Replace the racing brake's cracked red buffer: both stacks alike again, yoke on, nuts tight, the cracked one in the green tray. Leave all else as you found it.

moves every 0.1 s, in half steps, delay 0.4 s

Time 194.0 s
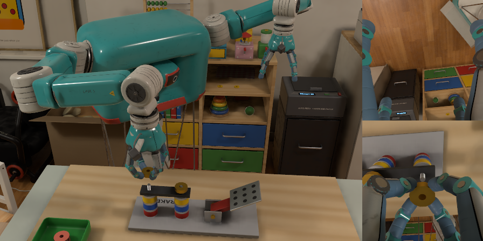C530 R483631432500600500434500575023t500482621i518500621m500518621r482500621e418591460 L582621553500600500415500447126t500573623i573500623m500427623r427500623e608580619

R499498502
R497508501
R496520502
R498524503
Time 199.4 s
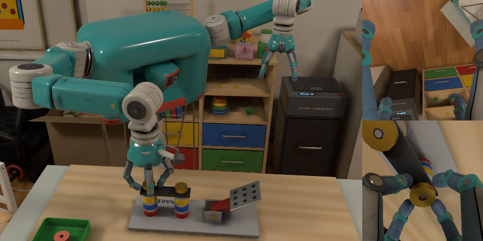C530 R483640432500600500404500473036t500475622i525500622m500524622r475500622e416589461 L582621553500600500415500447126t500573623i573500623m500427623r427500623e608580619

R499498502500392500500t500499500
R499498502500390500500e500502500
R499496502500390500500
R499494502500390500500
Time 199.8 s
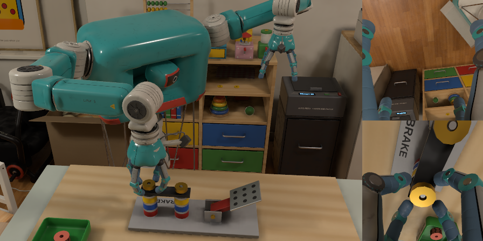C530 R483640432500600500456500410040t500474623i526500623m500527623r473500623e416590460 L582621553500600500415500447126t500573623i573500623m500427623r427500623e608580619

R499498502500392500500
R500498500500392500500e501502498
R499496502502390501500
R499496502500390500500
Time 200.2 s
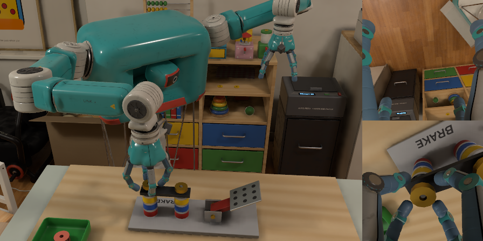C530 R483640433500600500536500407041t500473623i527500623m500527623r473500623e416591460 L582621553500600500415500447126t500573623i573500623m500427623r427500623e608580619

R499498502500390500500
R499496502500390500500e497500501
R499496502500392500500
R499496502500392500500
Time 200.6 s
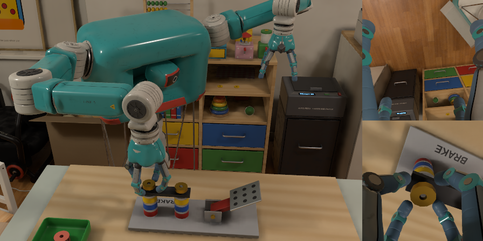C530 R483639432500600500593500464041t500473623i527500623m500527623r473500623e416592460 L582621553500600500415500447126t500573623i573500623m500427623r427500623e608580619

R500498500500390500500
R500496500500390500500
R499496502500392500500e500498500
R499496502500392500500
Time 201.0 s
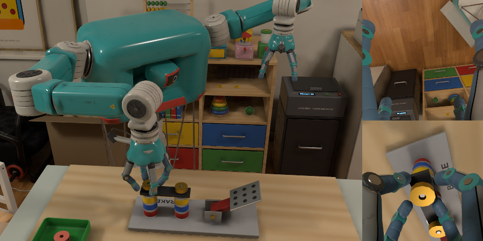C530 R483639433500600500590500544041t500473623i527500623m500527623r473500623e416593460 L582621553500600500415500447126t500573623i573500623m500427623r427500623e608580619

R499496502500390500500t500503500i496500500m500496500r504500500
R499498502500390500500t500504500i495500500m500495500r505500500
R499498502500390500500t500504500m500495500
R499496502500390500500t500504500i495500500m500495500r505500500e500498500
